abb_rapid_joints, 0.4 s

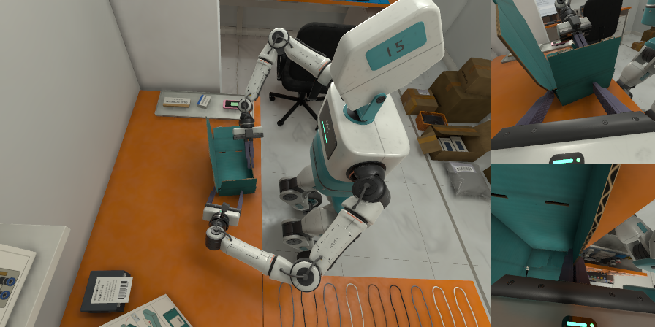R joints 103 41 -136 106 -9 29 75, 390 -30 792, -12 79 -60, -99 -15 0, 3. L joints 53 45 -63 76 -51 71 -90, 482 107 801, -13 -88 -45, -99 16 -3, 99. Torso joints 267. Base. Camera 461 603 1793, -4 -54 -84, -100 -1 5
T_ROB_R: MoveAbsJ [103.1,40.5,-135.7,106.2,-8.8,29.4,75.4], vmax, fine, tool0;
T_ROB_R: g_MoveTo 2.7;
T_ROB_L: MoveAbsJ [53.1,45.2,-62.7,76.0,-50.5,71.3,-89.9], vmax, fine, tool0;
T_ROB_L: g_MoveTo 98.6;
Set_torso [267.5];
Set_base [0.0,0.0,0.0];

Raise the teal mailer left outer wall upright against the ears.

T_ROB_R: MoveAbsJ [103.0,40.3,-135.8,105.9,-8.6,29.2,75.6], vmax, fine, tool0;
T_ROB_R: g_MoveTo 0.0;
T_ROB_L: MoveAbsJ [53.7,43.6,-62.9,72.8,-48.3,74.1,-86.5], vmax, fine, tool0;
T_ROB_L: g_MoveTo 101.6;
Set_base [0.0,-0.1,0.0];
